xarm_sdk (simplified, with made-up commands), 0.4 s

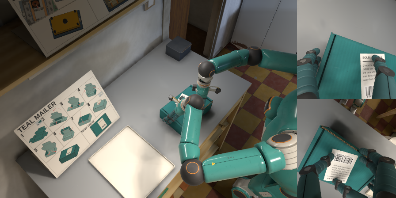R 451 108 935, -5 8 -100, -53 84 9, 62, tips 0 -39 146, 12 40 146, -12 40 146. L 539 196 912, 51 -14 -85, 10 -97 22, 126, tips 0 73 146, 12 -73 147, -12 -73 147. Base. Camera 137 852 2008, 40 -46 -80, -76 -64 -1
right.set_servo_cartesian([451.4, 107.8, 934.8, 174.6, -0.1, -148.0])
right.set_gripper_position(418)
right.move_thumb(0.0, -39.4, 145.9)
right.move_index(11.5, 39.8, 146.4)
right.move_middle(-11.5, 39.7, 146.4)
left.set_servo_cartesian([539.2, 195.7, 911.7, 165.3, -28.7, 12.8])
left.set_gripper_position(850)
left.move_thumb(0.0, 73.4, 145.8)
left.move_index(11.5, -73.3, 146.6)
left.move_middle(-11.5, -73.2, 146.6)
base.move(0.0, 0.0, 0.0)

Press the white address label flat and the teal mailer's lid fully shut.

right.set_servo_cartesian([450.9, 111.4, 938.6, 174.2, 0.0, -147.7])
right.set_gripper_position(318)
right.move_thumb(0.0, -32.3, 143.9)
right.move_index(11.5, 39.4, 146.4)
right.move_middle(-11.5, 39.4, 146.4)
left.set_servo_cartesian([539.3, 197.2, 906.0, 167.0, -28.4, 12.3])
left.set_gripper_position(772)
left.move_thumb(0.0, 67.9, 147.8)
left.move_index(11.5, -73.3, 146.2)
left.move_middle(-11.5, -73.2, 146.7)
base.move(0.1, -0.2, 0.0)
